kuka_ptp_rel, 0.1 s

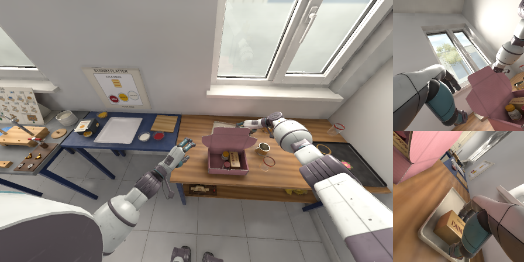R joints 61 24 -49 37 -76 59 71, 857 -224 41, 33 15 -93, 5 98 17, 74, tips 21 11 153, 30 105 155, 6 105 154. L joints -14 30 -13 128 -12 -5 33, 490 121 215, 74 -35 -58, -52 24 -82, 61, tips 21 -17 153, 30 -98 155, 6 -99 155. Torso joints 555. Base. Head 11 48. Camera 123 14 803, 65 12 -75, 18 -98 0

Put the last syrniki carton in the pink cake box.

R: PTP_REL {A1 -0.03, A2 0.05, A3 0.00, A4 0.11, A5 0.00, A6 -0.01, A7 0.04}
R: GRIP(65.8)
R: SET_thumb({thumb_x 0.0, thumb_y 3.1, thumb_z 0.0})
R: SET_index({index_x 0.0, index_y -3.0, index_z 0.0})
R: SET_middle({middle_x 0.0, middle_y -3.0, middle_z 0.0})
